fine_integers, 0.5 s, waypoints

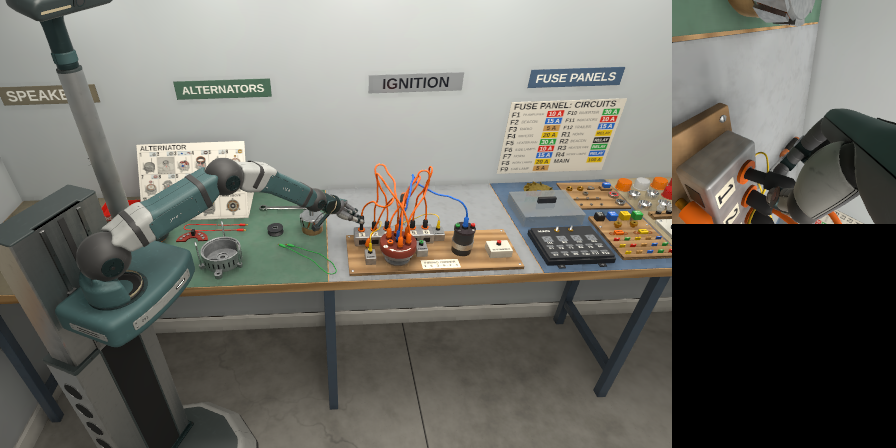R 436 710 955, 76 25 -60, -41 90 -14, 3, tips 10 34 123, 16 60 125, 7 45 63. Base. Camera 879 -550 1895, -32 75 -58, 93 38 -2
43593,70962,95489,-5446,21470,745,320,1038,3417,12267,1556,5987,12544,672,4488,6251,0,0,0

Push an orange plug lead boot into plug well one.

43529,70509,94952,-5524,21581,523,0,1916,6159,11122,2162,2839,10930,670,4489,6266,14,0,-3
